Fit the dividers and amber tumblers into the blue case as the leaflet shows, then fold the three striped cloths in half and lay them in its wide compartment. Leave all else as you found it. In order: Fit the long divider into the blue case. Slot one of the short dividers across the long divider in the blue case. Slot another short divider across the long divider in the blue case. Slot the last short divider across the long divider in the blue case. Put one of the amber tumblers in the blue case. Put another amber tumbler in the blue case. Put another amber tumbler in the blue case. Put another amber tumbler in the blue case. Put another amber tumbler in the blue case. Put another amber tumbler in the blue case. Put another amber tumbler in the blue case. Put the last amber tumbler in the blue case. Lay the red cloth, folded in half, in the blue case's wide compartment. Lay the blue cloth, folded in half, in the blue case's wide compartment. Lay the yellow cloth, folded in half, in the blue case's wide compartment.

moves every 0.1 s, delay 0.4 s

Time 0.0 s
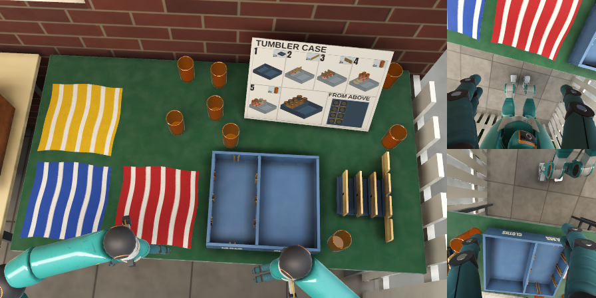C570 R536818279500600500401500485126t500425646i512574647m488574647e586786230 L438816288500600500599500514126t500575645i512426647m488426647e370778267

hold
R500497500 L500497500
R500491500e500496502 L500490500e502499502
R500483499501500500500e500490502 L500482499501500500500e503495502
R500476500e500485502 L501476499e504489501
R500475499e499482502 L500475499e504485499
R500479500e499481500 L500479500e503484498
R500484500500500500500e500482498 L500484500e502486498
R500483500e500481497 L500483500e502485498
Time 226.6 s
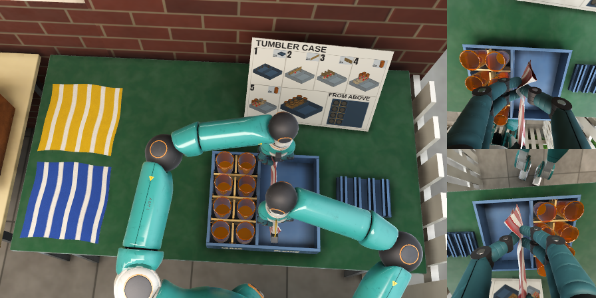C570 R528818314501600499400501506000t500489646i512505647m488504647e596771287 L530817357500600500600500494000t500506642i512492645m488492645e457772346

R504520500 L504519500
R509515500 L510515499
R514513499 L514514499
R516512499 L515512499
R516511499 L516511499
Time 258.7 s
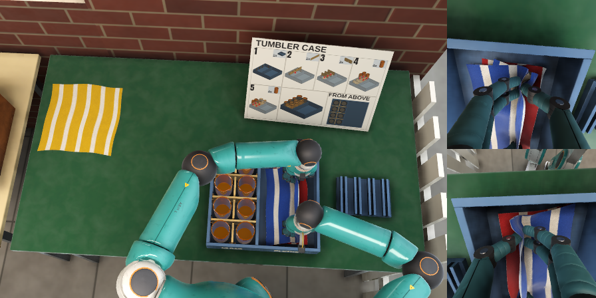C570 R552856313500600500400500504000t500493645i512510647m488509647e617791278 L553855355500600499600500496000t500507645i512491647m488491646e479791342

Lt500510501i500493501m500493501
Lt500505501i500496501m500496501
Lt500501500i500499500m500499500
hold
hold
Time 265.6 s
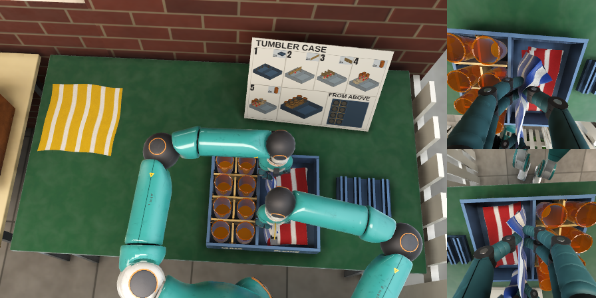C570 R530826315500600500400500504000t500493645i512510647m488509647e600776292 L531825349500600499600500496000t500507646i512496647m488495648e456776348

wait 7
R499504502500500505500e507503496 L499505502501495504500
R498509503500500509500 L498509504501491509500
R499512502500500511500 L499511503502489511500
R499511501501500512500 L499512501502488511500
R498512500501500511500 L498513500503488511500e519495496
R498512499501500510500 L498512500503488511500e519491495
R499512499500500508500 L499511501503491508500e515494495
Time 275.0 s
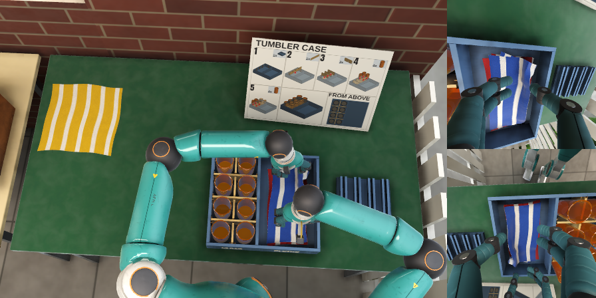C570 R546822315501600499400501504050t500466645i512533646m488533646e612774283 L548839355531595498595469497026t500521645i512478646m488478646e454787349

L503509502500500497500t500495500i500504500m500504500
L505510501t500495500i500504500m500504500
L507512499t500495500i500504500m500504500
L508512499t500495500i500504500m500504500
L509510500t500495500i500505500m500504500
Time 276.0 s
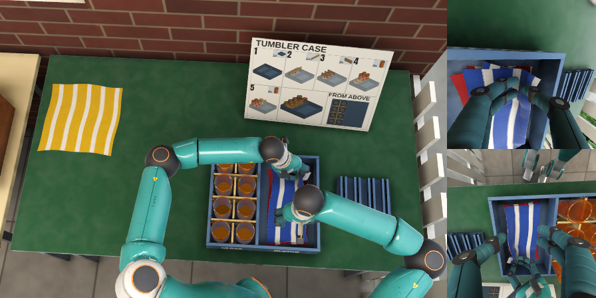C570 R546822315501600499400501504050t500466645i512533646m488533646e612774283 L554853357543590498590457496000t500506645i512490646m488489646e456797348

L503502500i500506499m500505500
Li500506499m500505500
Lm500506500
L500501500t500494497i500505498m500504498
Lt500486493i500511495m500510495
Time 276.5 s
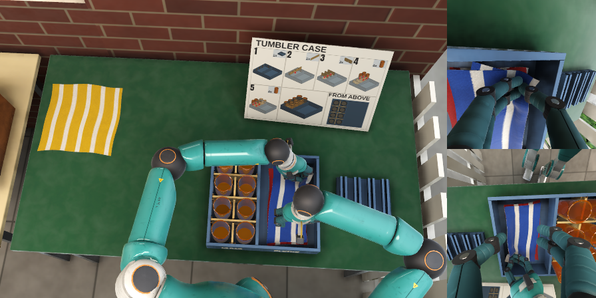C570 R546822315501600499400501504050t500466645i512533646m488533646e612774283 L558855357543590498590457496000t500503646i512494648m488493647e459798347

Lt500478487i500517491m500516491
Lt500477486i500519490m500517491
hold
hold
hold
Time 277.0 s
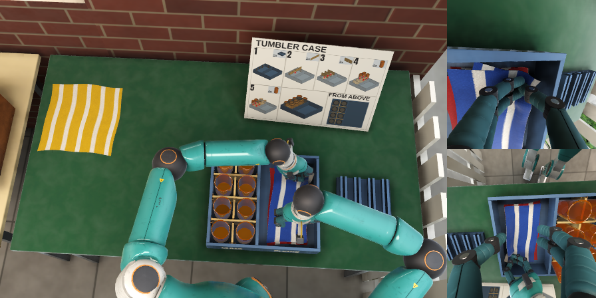C570 R546822315501600499400501504050t500466645i512533646m488533646e612774283 L558855357543590498590457496000t500501645i512498647m488497646e459798347

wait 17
L501500497500500499500
L501500493
L501500489
L501500487
L501500486500501500500
L500500485
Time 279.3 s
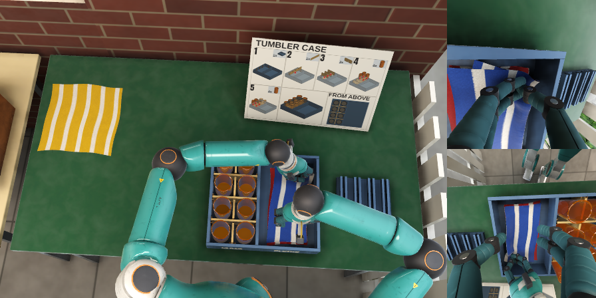C570 R546822315501600499400501504050t500466645i512533646m488533646e612774283 L558855355544590498590456496000t500500645i512499646m488497646e458799347

L500500486
L499499488
L499496490
L498493494
L496489498
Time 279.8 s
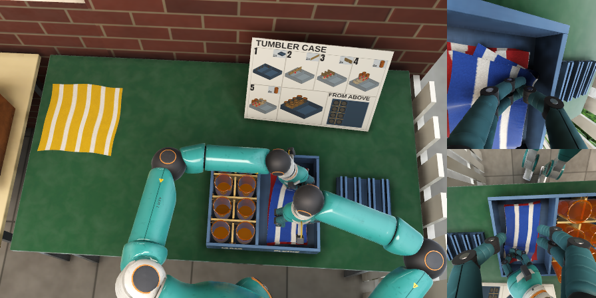C570 R546822315501600499400501504050t500466645i512533646m488533646e612774283 L558855348544590498590456495000t500500645i512499646m488497646e458799347

L495486501t500481488i500516491
L494481503500500502500t500493494i500505496m500505496e496484503
L492477506500500504500t500515500i500489500m500485500
L490472509500500507500t500527501i500474501m500471501
L489470511501500511500t500531502i500470501
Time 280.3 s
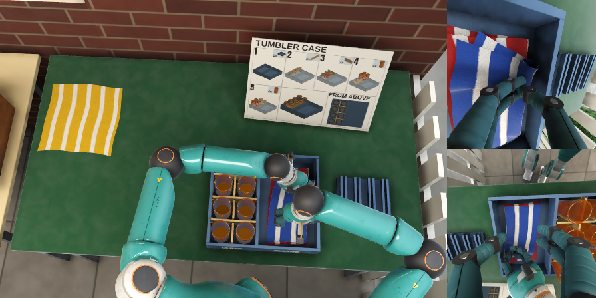C570 R546822315501600499400501504050t500466645i512533646m488533646e612774283 L557851345544590498590456495000t500500645i512499646m488497646e456796348

L489469512501500513500t500524501m500480500
L489469511501500514500m500491500
L490471511501500515500
L491475510501500516500
L493480508501500515500
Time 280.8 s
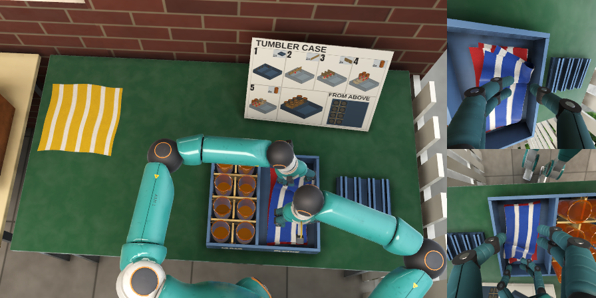C570 R546822315501600499400501504050t500466645i512533646m488533646e612774283 L551836350530596499595470495041t500529646i512472647m488471647e459784348

L496485506501499513500
L498491503501500508500
L499497501500500503500
hold
hold
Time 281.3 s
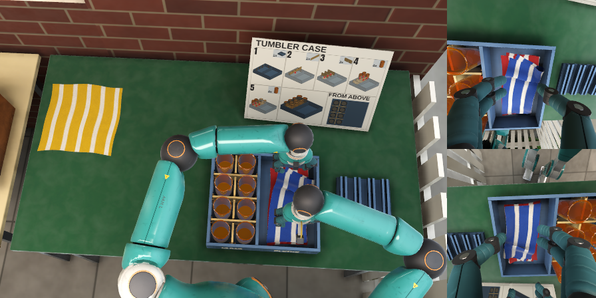C570 R546822315501600499400501504050t500466645i512533646m488533646e612774283 L546823355503600500600497495050t500534645i512467647m488467647e470772345

L502504499500500498500t500496500i500505500m500505500
L503508497500500495500t500495500m500506500
L504512497500500493500i500506500
L505514497500500492500t500495500i500506500m500506500
L506515496499500491500t500495500i500506500m500506500
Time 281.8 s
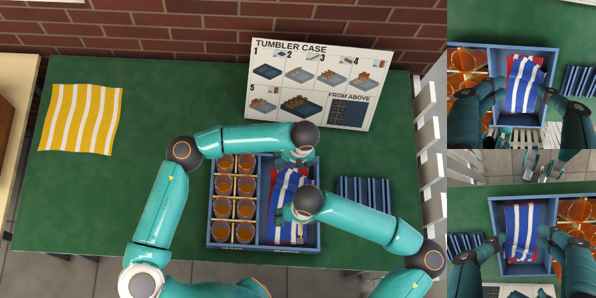C570 R546822315501600499400501504050t500466645i512533646m488533646e612774283 L546823355501600500600499495049t500534645i512468647m488468647e471772345

L506515496499500491500t500495500i500506500m500506500
L506516496500500491500t500495500i500506500m500506500
L506516495500500491500t500495500i500506500m500506500
L506515496499500491500t500495500i500506500m500506500
L506515496499500491500t500495500i500506500m500506500
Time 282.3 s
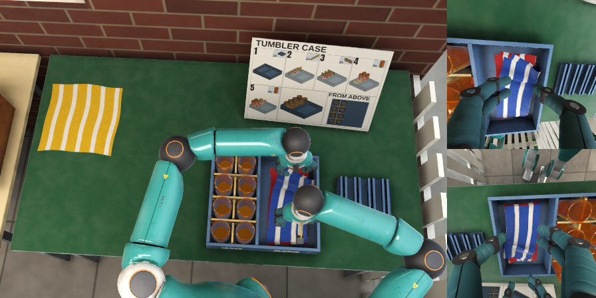C570 R546822315501600499400501504050t500466645i512533646m488533646e612774283 L549830353516599499599484495032t500526645i512477647m488477647e465778347

L506516496499500492500t500495500i500506500m500506500
L506516496499500493500t500495500i500506500m500506500
L506515498500500493500t500495500i500506500m500506500
L506515498500500494500t500495500i500506499m500506499
L506514498500500495500t500495500i500506499m500506499
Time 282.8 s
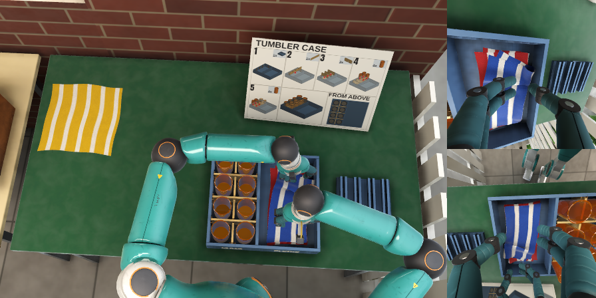C570 R546822315501600499400501504050t500466645i512533646m488533646e612774283 L553839350532595498595468495017t500519645i512485647m488485647e459786348

L505512497500500496500t500495500i500506500m500506500
L504510498500500497500t500495500m500504500
L503508499500500497500t500495500
L503510500t500495500
L503512500t500495498i500504498m500505498
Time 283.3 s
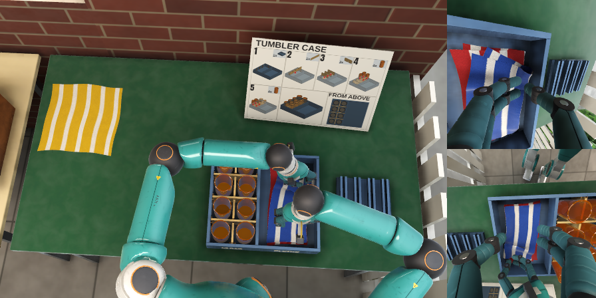C570 R546822315501600499400501504050t500466645i512533646m488533646e612774283 L556847349541591498591458495001t500511645i512493646m488493647e457793348

L502513499t500489494i500510495m500510495
L501512500t500485491i500513493m500513493
L500509501t500488493i500510495m500510495
L500506501t500495498i500506498m500506498
L500503503t500489495i500510496m500511496
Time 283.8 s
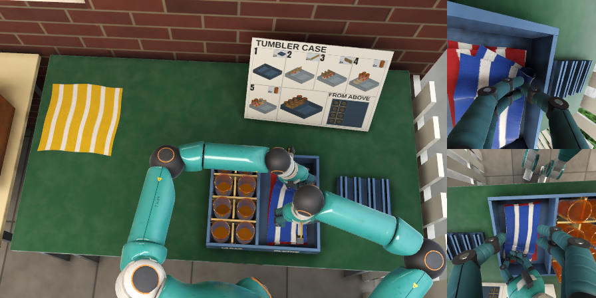C570 R546822315501600499400501504050t500466645i512533646m488533646e612774283 L558853349544590498590456495000t500505644i512498646m488498646e458797347

L500501506t500482490i500516492m500516492
L499500509
L498500511
L498500512
L497500512m500515492
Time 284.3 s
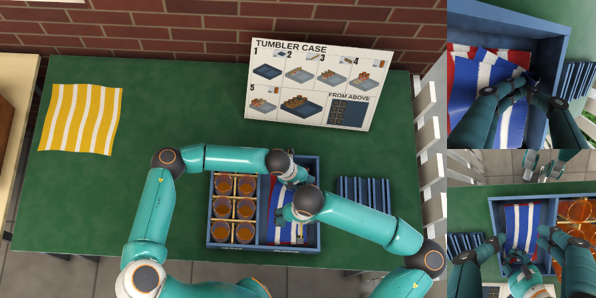C570 R546822315501600499400501504050t500466645i512533646m488533646e612774283 L558855351544590498590456495000t500504644i512500646m488500646e458799347

L497500511
L497500510
L498500508
L499500505
Lt500491495i500506496m500506496
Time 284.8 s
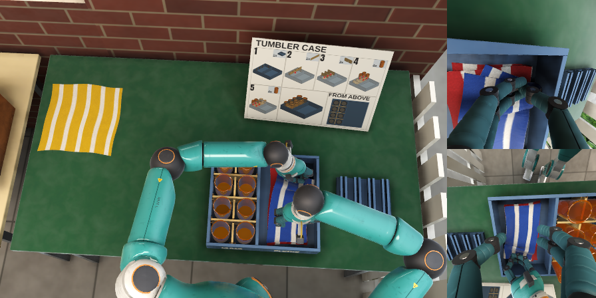C570 R546822315501600499400501504050t500466645i512533646m488533646e612774283 L557855357544590498590456495000t500503644i512500645m488500645e457798347

Lt500495497i500503498m500503498
Lt500498498i500500499m500500499
Lt500501500i500499500m500499500
Lt500501500i500499500m500499500
L500498497500500501500t500501500m500499500
L500495494
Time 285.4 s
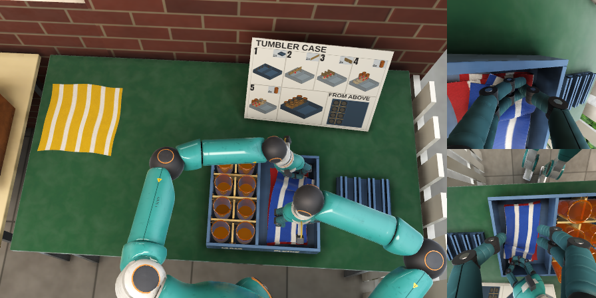C570 R546822315501600499400501504050t500466645i512533646m488533646e612774283 L556855359544590498590456495000t500505644i512498646m488498646e457798347

L501495490
L502496487
L502499485
L502502485
L501504488499500500500
L500505492
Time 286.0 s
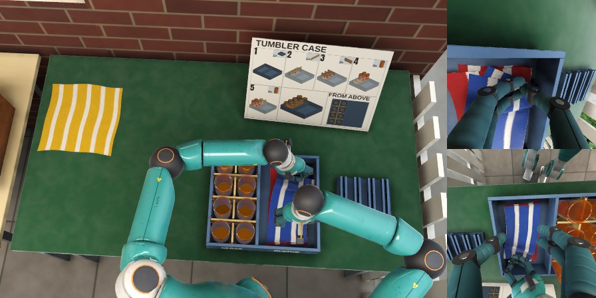C570 R546822315501600499400501504050t500466645i512533646m488533646e612774283 L557853355543590498590457495000t500506644i512497646m488497646e457797347

L500505496
L500503498t500496499i500505499m500505499
L500502499t500488495i500511496m500511496
Lt500481489i500516492m500516492
L500500500
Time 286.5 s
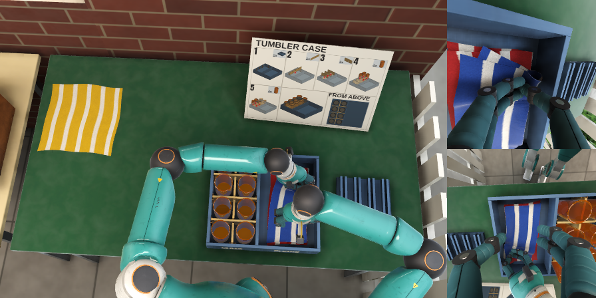C570 R546822315501600499400501504050t500466645i512533646m488533646e612774283 L557855349543590498590457496000t500506644i512497646m488497645e457799347

Lt500482490i500515492m500515492
hold
L500500500
hold
L500501500t500484490
hold
L501501500
L501501500
hold
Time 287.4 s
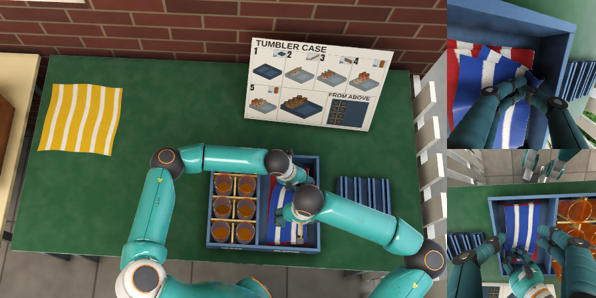C570 R546822315501600499400501504050t500466645i512533646m488533646e612774283 L557856349543590498590457496000t500503643i512500645m488500645e457799347

L500501500
hold
L501501500
hold
hold
hold
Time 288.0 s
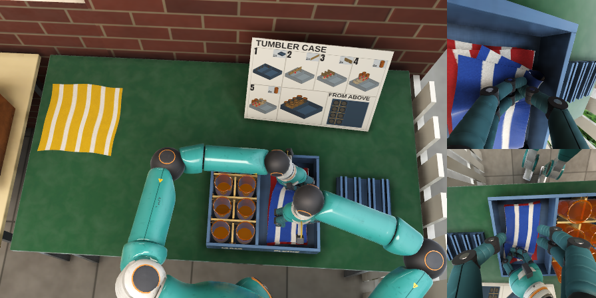C570 R546822315501600499400501504050t500466645i512533646m488533646e612774283 L557857349543590498590457496000t500502643i512500645m488500645e457799347

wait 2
L500501500
hold
L500501500
L501501500
hold
L500501500
L500501500
L500501501
L500501502
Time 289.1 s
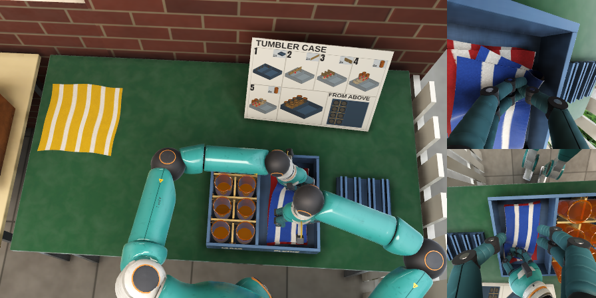C570 R546822315501600499400501504050t500466645i512533646m488533646e612774283 L558857349543590498590457496000t500502643i512500645m488500645e458799347

L500501504
L500501506
L499501506
L499501506
L499501506
L499501505
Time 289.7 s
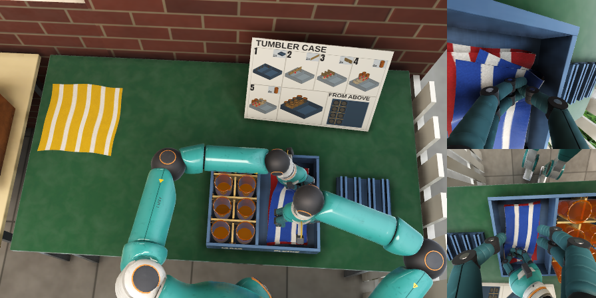C570 R546822315501600499400501504050t500466645i512533646m488533646e612774283 L558857351543590498590457496000t500503643i512500645m488501645e458800347

L499501504
hold
hold
hold
hold
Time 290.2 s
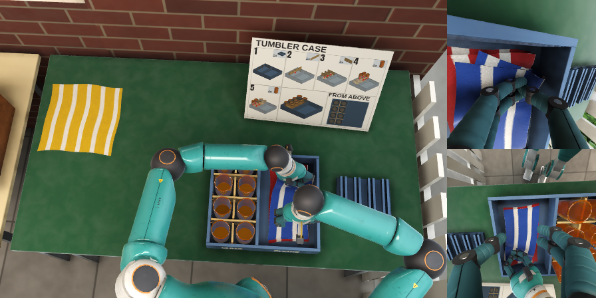C570 R546822315501600499400501504050t500466645i512533646m488533646e612774283 L557857353543590498590457496000t500503643i512501645m488501645e457800347

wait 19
R500508501t500504500i500496500m500496500
R500517502t500505500m500495500
R501525503i500496500e501511500
R501530504i500499500m500498500e503513499
R501532504t500507498i500495499m500495499
R501533504501501501500t500502500i500499500m500499500
R501533504t500499500i500499500
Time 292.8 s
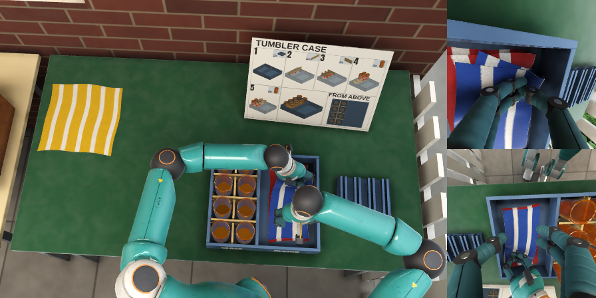C570 R546827315501600499400501504043t500469645i512531646m488530647e612777283 L557857353543590498590457496000t500503643i512501645m488501645e457800347

R500533503
R500529502
R500525501m500501500
R500519500
R500513500
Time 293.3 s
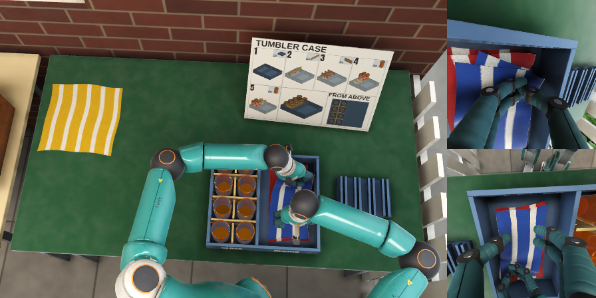C570 R547845317500600500400500505038t500472645i512528646m488527646e612788283 L557857353543590498590457496000t500503643i512501645m488501645e457800347

R500507500
hold
hold
hold
R500501500
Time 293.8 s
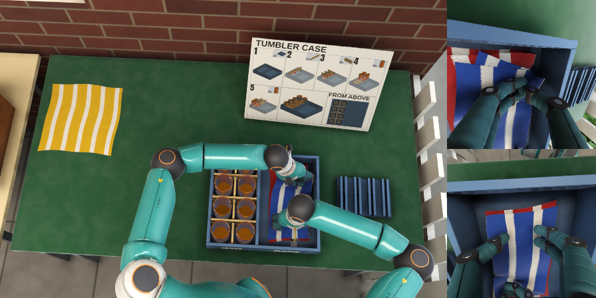C570 R547856318500600500400500505040t500471645i512528646m488528646e612793282 L557857353543590498590457496000t500503643i512501645m488501645e457800347

R500502500
R500503500
hold
R500502500
R500503500
R500503500
R500503500
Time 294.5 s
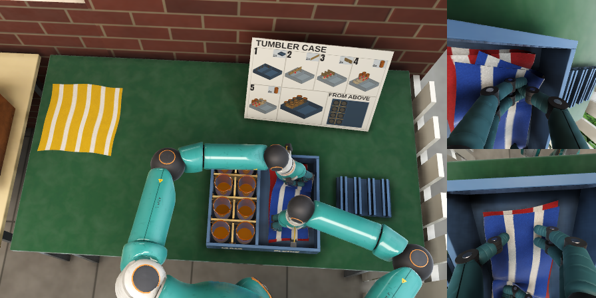C570 R546857318500600500400500505040t500471645i512528646m488528646e612794282 L557857353543590498590457496000t500503643i512501645m488501645e457800347

Ri500500501
hold
Rt500500501m500501501
hold
R501503499i500501501
R501503498
R501502495
R500503493i500501501m500502501
R500503493
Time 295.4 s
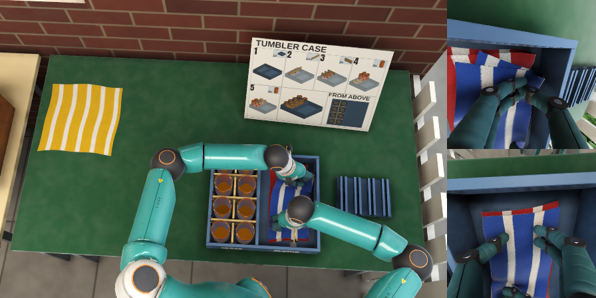C570 R546858318500600501400500505039t500471646i512527646m488527646e612794282 L557857353543590498590457496000t500503643i512501645m488501645e457800347

R500503493
R500503493t500500499
R500503494m500501500
R500503495
Ri500502501
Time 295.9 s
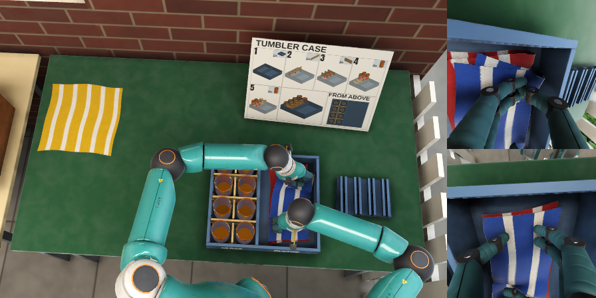C570 R546857316500600501400500505040t500471646i512527647m488528647e613794281 L557857353543590498590457496000t500503643i512501645m488501645e457800347

hold
hold
Ri500503500
L500501501
L500501502
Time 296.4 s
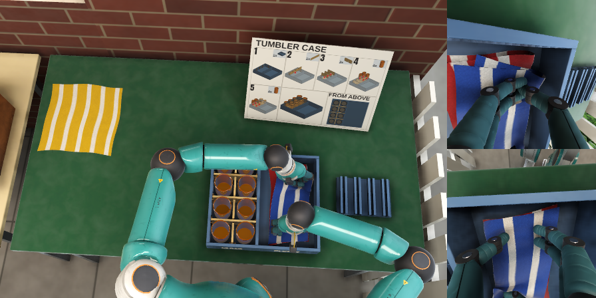C570 R546858314500600501400500505039t500471645i512527647m488528647e613794281 L557857353543590498590457496000t500503643i512501645m488501645e457800347

Rt500500501 L500501504
L500501505
L499501505
Ri500503501m500501500 L499501505
L499501505
Rt500499500 L500501505
L499501505
L499501504
